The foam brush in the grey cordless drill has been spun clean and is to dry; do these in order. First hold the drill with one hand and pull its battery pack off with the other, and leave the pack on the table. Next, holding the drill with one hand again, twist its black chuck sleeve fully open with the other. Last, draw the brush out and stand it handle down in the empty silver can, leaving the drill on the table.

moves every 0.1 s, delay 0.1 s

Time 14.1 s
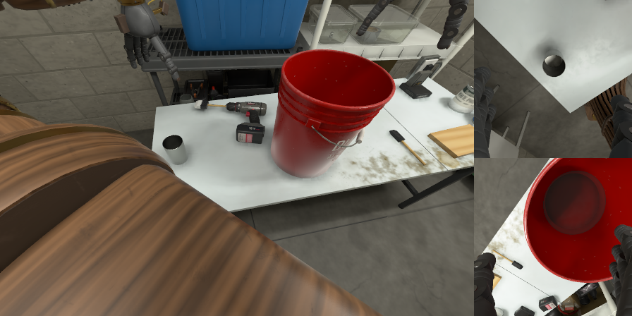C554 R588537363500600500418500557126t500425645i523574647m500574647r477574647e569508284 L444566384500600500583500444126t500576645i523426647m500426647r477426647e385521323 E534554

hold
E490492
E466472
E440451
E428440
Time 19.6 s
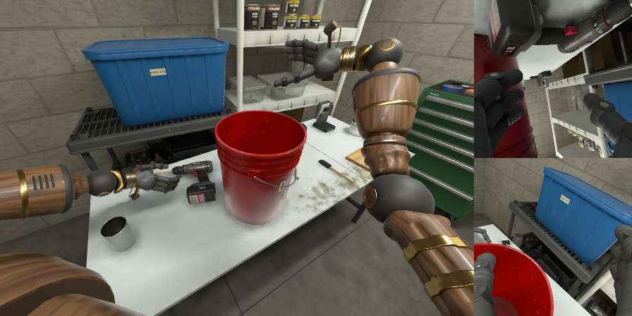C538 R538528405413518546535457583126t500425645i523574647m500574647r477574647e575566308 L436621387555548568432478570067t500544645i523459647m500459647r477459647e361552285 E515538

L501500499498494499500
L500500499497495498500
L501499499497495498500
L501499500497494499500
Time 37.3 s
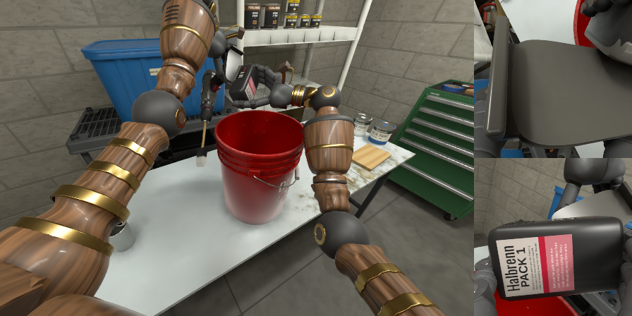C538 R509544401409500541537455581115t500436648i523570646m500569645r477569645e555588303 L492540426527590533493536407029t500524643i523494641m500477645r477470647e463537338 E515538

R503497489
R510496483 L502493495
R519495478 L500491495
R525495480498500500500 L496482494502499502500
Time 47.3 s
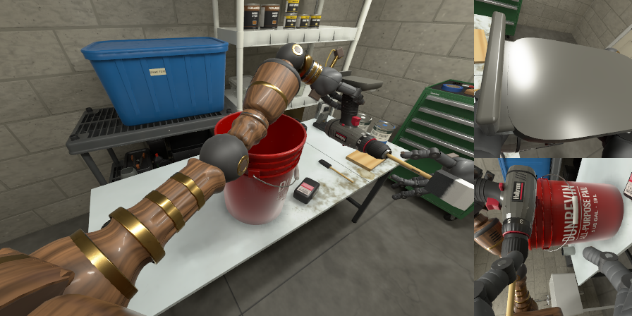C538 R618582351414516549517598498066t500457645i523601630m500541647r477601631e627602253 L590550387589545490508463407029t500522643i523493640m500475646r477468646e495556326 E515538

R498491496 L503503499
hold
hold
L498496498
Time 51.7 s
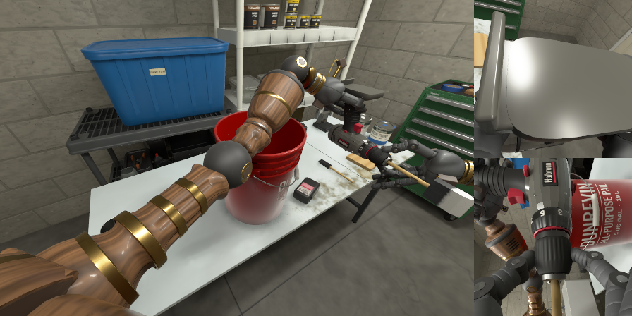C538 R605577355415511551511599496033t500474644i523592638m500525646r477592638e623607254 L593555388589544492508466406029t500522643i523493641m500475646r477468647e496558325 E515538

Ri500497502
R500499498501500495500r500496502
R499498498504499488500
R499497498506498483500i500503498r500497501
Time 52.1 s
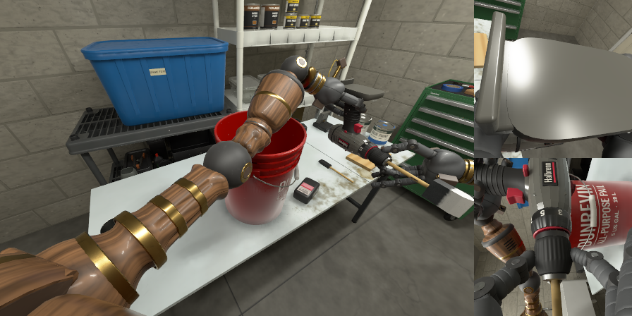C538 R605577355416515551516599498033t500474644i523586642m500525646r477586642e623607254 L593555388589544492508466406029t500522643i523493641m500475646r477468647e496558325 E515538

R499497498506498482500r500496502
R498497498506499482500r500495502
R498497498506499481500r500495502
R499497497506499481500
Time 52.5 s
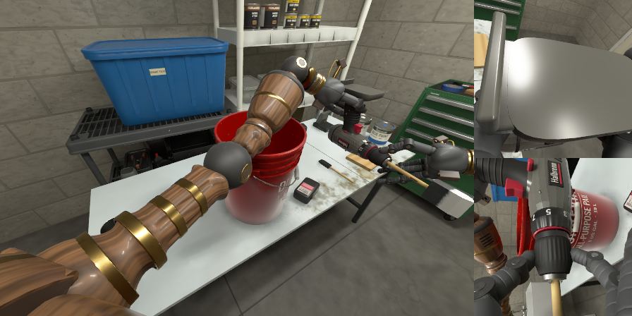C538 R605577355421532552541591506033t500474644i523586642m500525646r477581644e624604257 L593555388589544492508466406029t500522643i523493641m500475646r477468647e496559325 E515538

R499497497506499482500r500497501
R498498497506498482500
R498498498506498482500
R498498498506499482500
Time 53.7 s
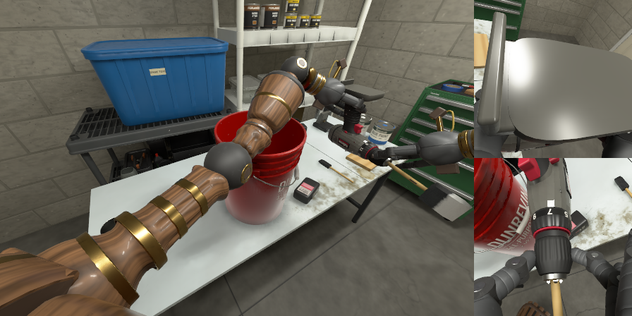C538 R604576355460568562592529527033t500474644i523587642m500525646r477577645e620603265 L593555388589544492508466406029t500522643i523493641m500475646r477468647e496559325 E515538

R498500497505498481500
R498500497505499482500
R498500497506499482500
R498500497506499482500
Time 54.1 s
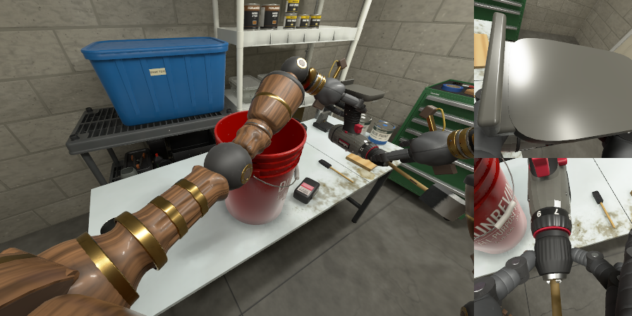C538 R604576355478571567595501531033t500474644i523587642m500525646r477577645e615605268 L594555388589544492509466406029t500522643i523494641m500475646r477468647e496559325 E515538

R498500497505499482500
R498500497505499482500
R498501497506499482500
R498501497506499482500
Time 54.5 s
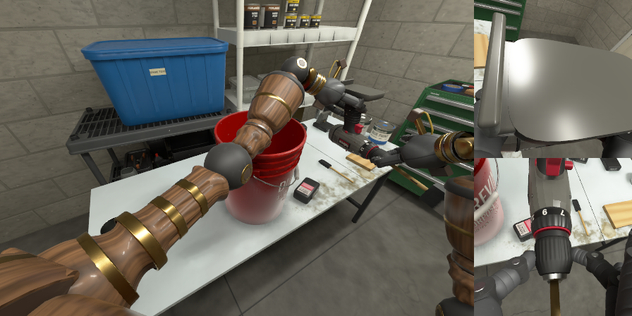C538 R603576355495568573591473531033t500474644i523587642m500525646r477577645e608610270 L594555388590544493509466406029t500522643i523494641m500475646r477468647e496559325 E515538

R499501497505499481500
R499501497505499481500
R498501498506499482500
R498501498506499482500
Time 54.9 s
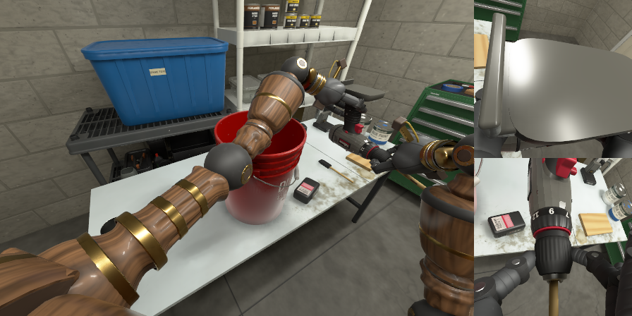C538 R603576354511561579579447530033t500474644i523587642m500525646r477577645e599616271 L594555388590544493509466406029t500522643i523494641m500475646r477468647e496559325 E515538

R499501497506499482500
R499501497506499482500
R499501497506499482500
R499501497506499481500
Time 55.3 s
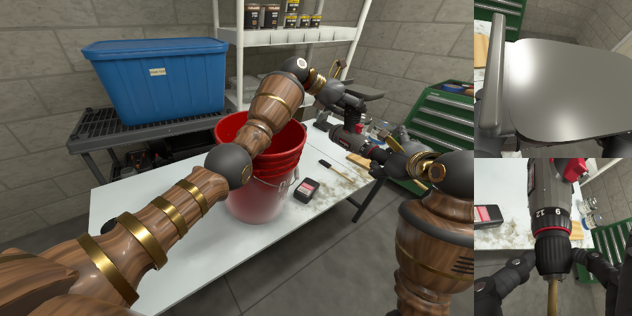C538 R603576354524549584562426525033t500474644i523587642m500525646r477577645e587624268 L594555388590544493509466406029t500522643i523494641m500475646r477468647e496559325 E515538

R499501498506499481500
R499501498506499482500
R499501498506499482500
R499501497506499482500t500538480
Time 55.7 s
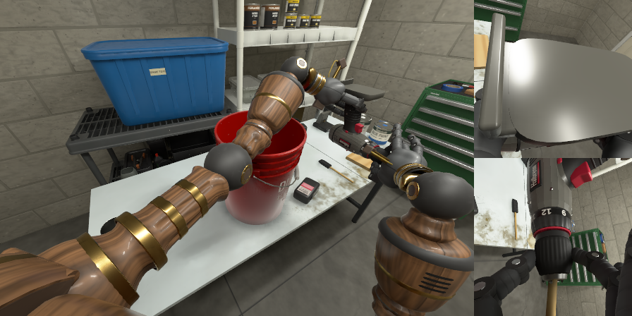C538 R603577354533533588539410519033t500474644i523587642m500525646r477577645e575631263 L594555388590543493509466406028t500521643i523494641m500475646r477468647e496559325 E515538

R499501497506499482500
R500501498506499481500
R500501498506499481500
R500501498506499482500
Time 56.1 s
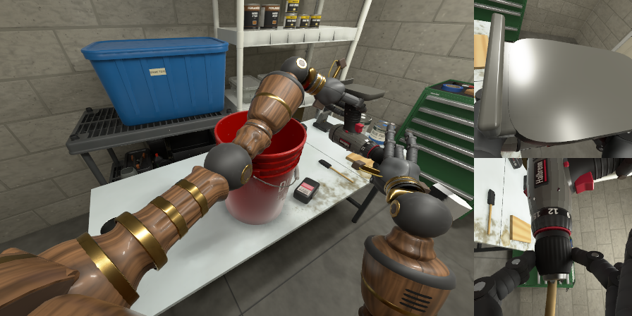C538 R603577354539516591513401511033t500474644i523587642m500525646r477577645e566637254 L594555388590543493509466406028t500521643i523494641m500475645r477468647e496559325 E515538

R499501498506499482500
R500501498506499482500
R500501498506499482500
R500501498506499481500
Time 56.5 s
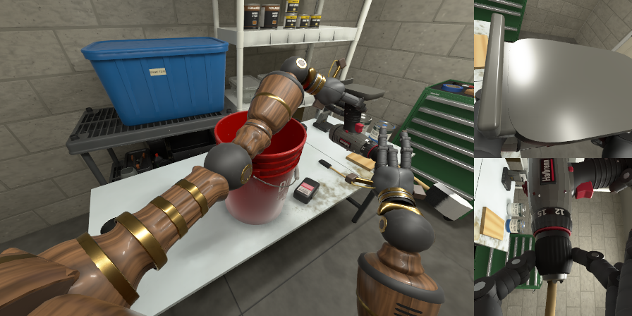C538 R603577354539497592487401503033t500474644i523587642m500525646r477577645e563640244 L594555388590543493509466407028t500521643i523494641m500475645r477468647e496559325 E515538

R500501498506499481500
R500501499506499482500
R501500499506499482500
R501500499506499482500
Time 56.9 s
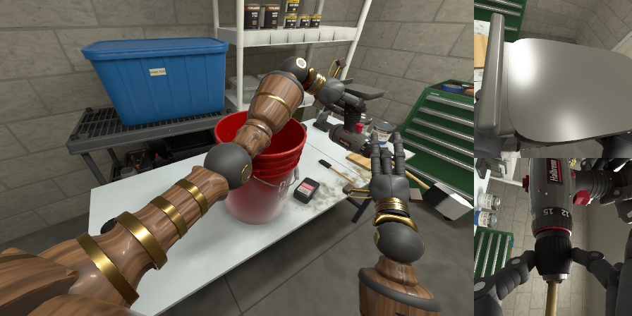C538 R603578354534479592461408494033t500474644i523587641m500525646r477577645e566642235 L593554388590543493509465407029t500522643i523494641m500475645r477468647e496559325 E515538

R501500499505499481500
R501500498505499481500
R501500499506498482500
R501500499506498482500
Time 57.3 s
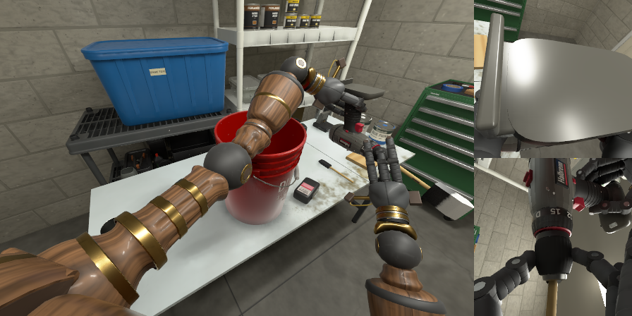C538 R603578354524464590438423486033t500474644i523587641m500525646r477577645e574642229 L593554388590543492509465407029t500522643i523493641m500475645r477468647e496559325 E515538

R501500499506499482500
R500500499506500481500
R500499499506499481500
R501499499506499482500
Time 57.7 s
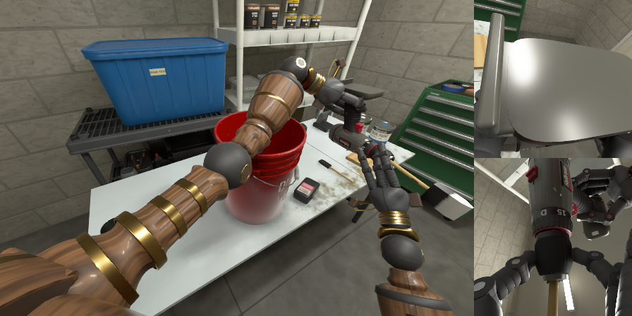C538 R603579354510451586420444478033t500474644i523587641m500525646r477577645e582640226 L593554388590543492509465407029t500522643i523493641m500475645r477468647e496559325 E515538

R502499499506499482500
R502498499506499482500
R501498499506500482500
R501498499506500482500
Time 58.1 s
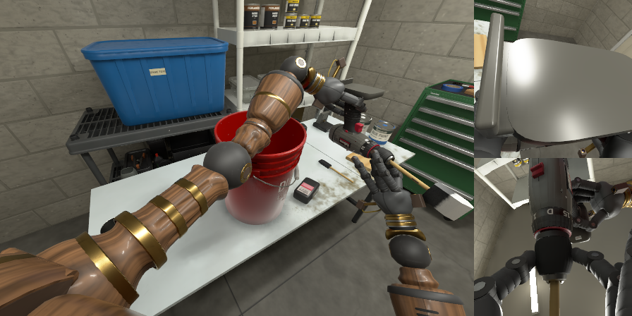C538 R604579354494443582409469472033t500474644i523587641m500525646r477577645e591637225 L593554388590543492508465407029t500522643i523493641m500475645r477468647e496559325 E515538

R501498500506499482500
R501498500506499482500
R502498499506499482500
R502497499506499481500
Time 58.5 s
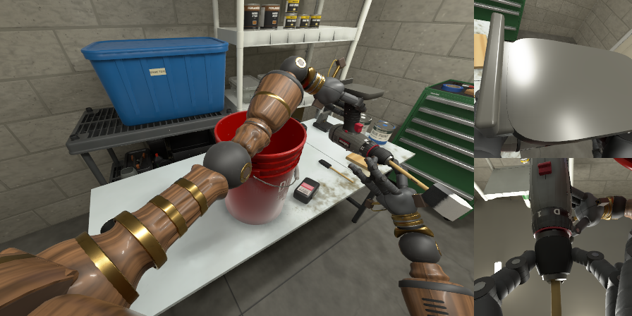C538 R604579354477440576405497469033t500474644i523587641m500525646r477577645e598634228 L593555388590543492508465407029t500522643i523493641m500475645r477468647e496558326 E515538

R501497499506500481500
R501497499506500482500
R501497500506499482500
R501496500506499482500
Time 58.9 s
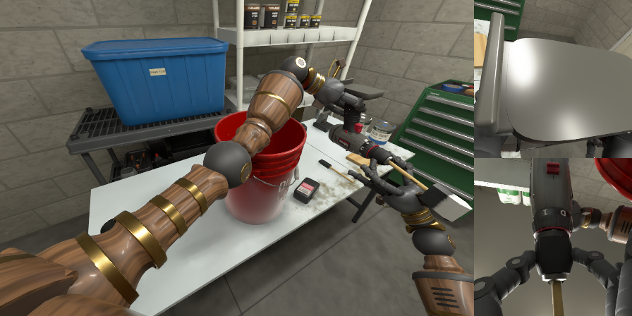C538 R604579354459442571409525468033t500474644i523587641m500525646r477577645e605630231 L593555388590543492508465407029t500522643i523493641m500475645r477468647e496558326 E515538

R501496499506499482500
R501497499506499482500
R501497499506499483500
R501496499507499483500
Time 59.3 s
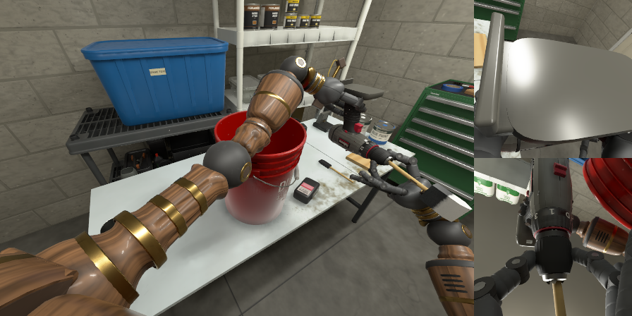C538 R605579355443450565420552470033t500474644i523587641m500525646r477577645e610625236 L593555388590544491508465407029t500522643i523493641m500475645r477468647e496558326 E515538

R501496499507500482500
R500497499504500487500t500537481m500445460
R499498499502500494500
hold
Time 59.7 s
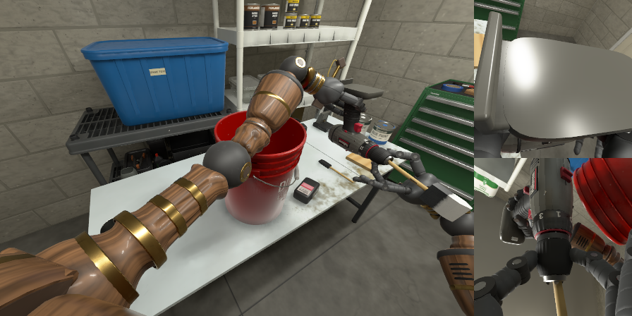C538 R605579355432458561433569473030t500476644i523587641m500524646r477577645e614621240 L593555388590543491508465407028t500521643i523493641m500475645r477468647e496558326 E515538

hold
R499497499502500494500
R500497499504499489500
R500496499505499487500
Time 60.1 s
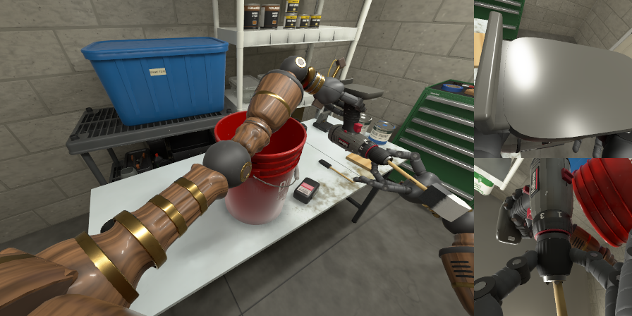C538 R605578355430462560438574474030t500476644i523587641m500524646r477577645e615620241 L593554388590544491508465407028t500521643i523493641m500475645r477468647e496558326 E515538

R500497499504499488500
R499497499503500492500
hold
Rt500534483m500446460 Lt500468482m500522491r500528493
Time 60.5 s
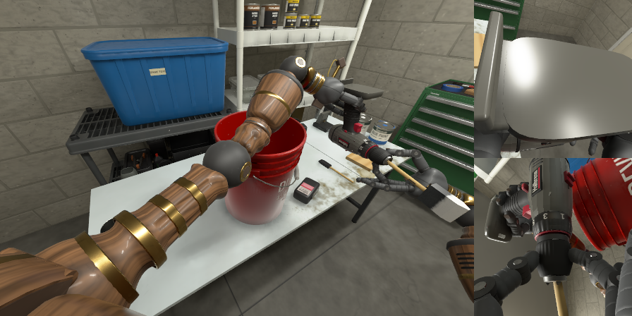C538 R605578355425469558449583478029t500477643i523587641m500523646r477577645e617618244 L593554388590543491508465407028t500521643i523493641m500475646r477468647e496558326 E515538

hold
Rt500526489i500501499m500455474
Rt500509497i500501500m500482494
Rt500499500m500501500
Rt500498500i500501499m500502500
Rt500497500m500502500
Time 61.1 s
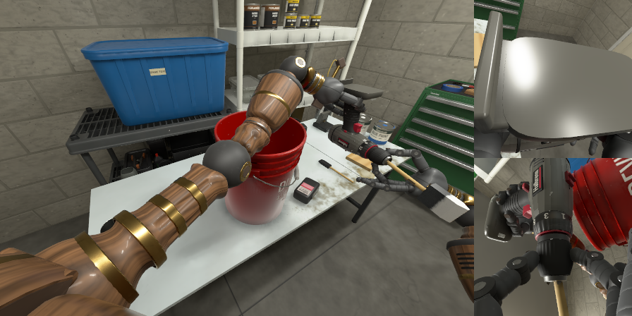C538 R605578355424469558449583477032t500476643i523586642m500527646r477577645e617618244 L593555388590544491508465407028t500521643i523493641m500475645r477468647e496558326 E515538

R499498498t500495500i500499501m500501500
Rt500486501i500508495m500510500r500511494
Ri500511492m500512500r500517491
Rt500490502i500511492
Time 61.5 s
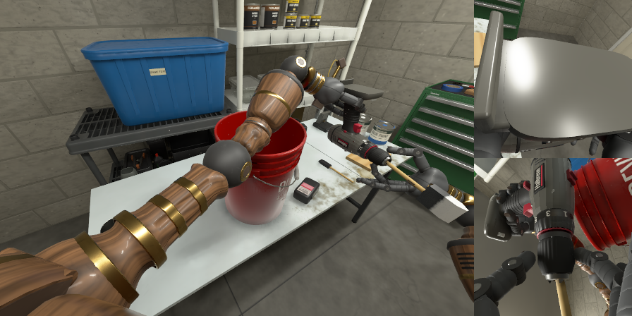C538 R605578355424469558449583478046t500469644i523590639m500533646r477582643e617617244 L593555388589544491508465407028t500521643i523493641m500475645r477467647e496558326 E515538

Rt500494501i500508494m500504500r500514490
Ri500507494m500499500r500510492
Rm500499500r500508494 L498496498
Ri500504496m500499500
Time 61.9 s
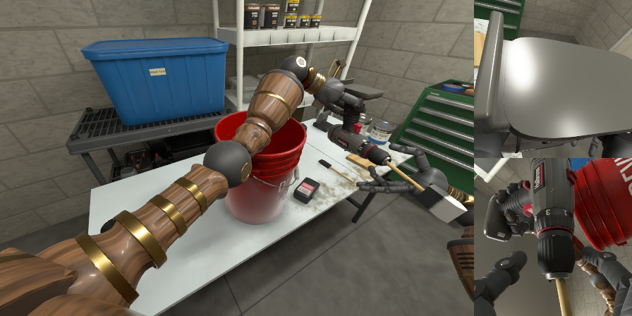C538 R605578355424469558449583478060t500461645i523599632m500539646r477599632e617617244 L593555388589544492508466406028t500521643i523493641m500475645r477467647e496558326 E515538

hold
hold
R505501494
R513504488
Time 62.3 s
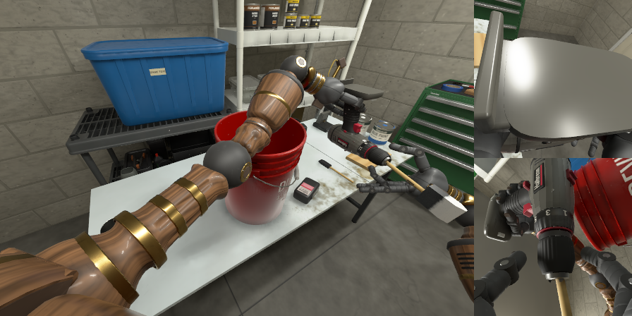C538 R605578354424469558449583478060t500461645i523602629m500539646r477602629e617617244 L593555388589544492508466406028t500521643i523493641m500475645r477467647e496558325 E515538

R522508481 L497494498498499500500
R527510478 L494490499
R523508481 L487481503496497501500
R515505487 L479470506494494502500
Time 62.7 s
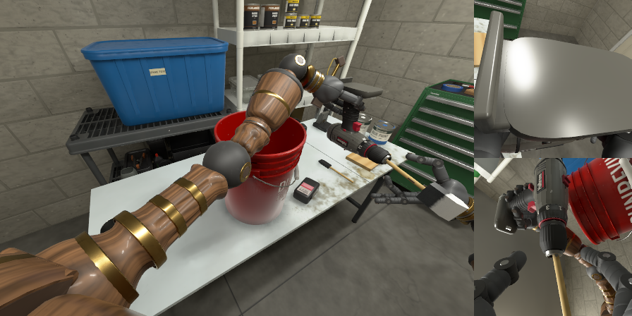C538 R615582347424469558449583478060t500461645i523602629m500539646r477602630e622615238 L591553389589545492510465407028t500521643i523493641m500475645r477467647e495558326 E515538

R506502493 L469462509493492503500
L464459510493492503500
L461459511493492503500
L459461511493492503500
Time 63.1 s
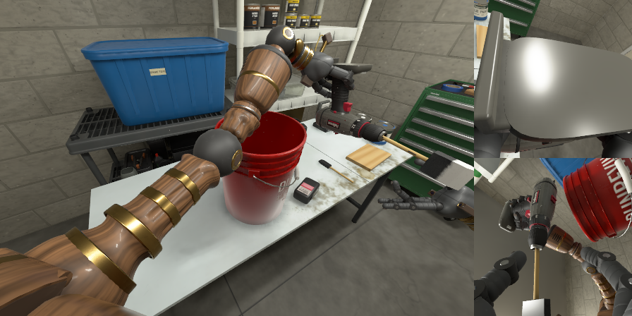C538 R618584345424469558449583478060t500461645i523602629m500539646r477602630e624613235 L579538394588548499522457412028t500521643i523493641m500475645r477467647e491553329 E515538

L456466512494493503500
L453471512496494502500
L451475513496496501500
L450479513497497501500
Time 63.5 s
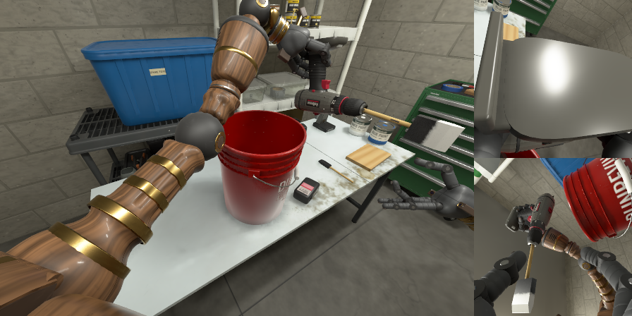C538 R618584345424469558449583478060t500461645i523602629m500539646r477602630e624613235 L560525400586552505533453418028t500521643i523493641m500475645r477467647e483546333 E515538

L449482512498498501500
L448486512
L447489512
L446492511499501499500
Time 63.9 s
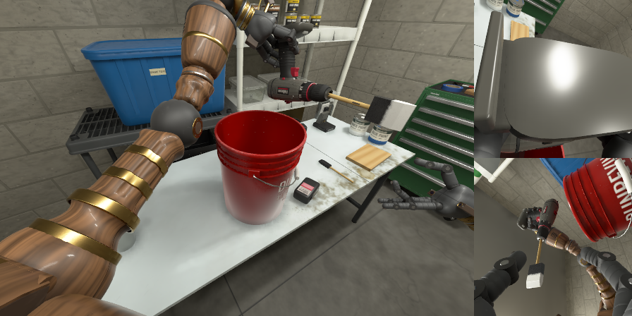C538 R618584345424469558449583478060t500461645i523602629m500539646r477602630e624613235 L537519407585553506535453419028t500521643i523493641m500475645r477467647e471541337 E515538

L446493510500502498500
L446495509501502498500
L446498507501502498500t500468483i500505498
L445500506501502498500
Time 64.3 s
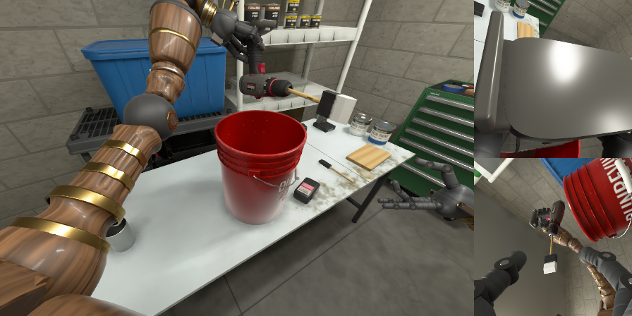C538 R618584345424469558449583478060t500461645i523602629m500539646r477602630e624613235 L514518412586551505532454417028t500521643i523493641m500475645r477467647e457539340 E515538

L445502505502503497500
L446503505502503496500
L446505503502502496500
L446506502502502496500
